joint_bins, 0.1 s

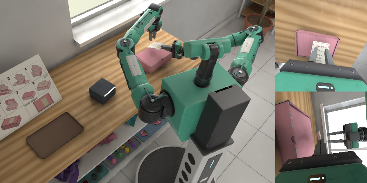R joints 101 57 -123 126 -32 -32 30, 604 -134 145, 76 63 -14, 11 9 99, 0. L joints 96 -4 -84 52 91 -97 77, 689 -97 172, 1 0 -100, 35 -94 0, 26. Torso joints 548. Base. Camera -606 701 1293, 59 -33 -74, -43 -90 5

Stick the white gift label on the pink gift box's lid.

122 128 130 127 122 127 129 1 125 128 127 128 126 130 128 60 128 128 128 128
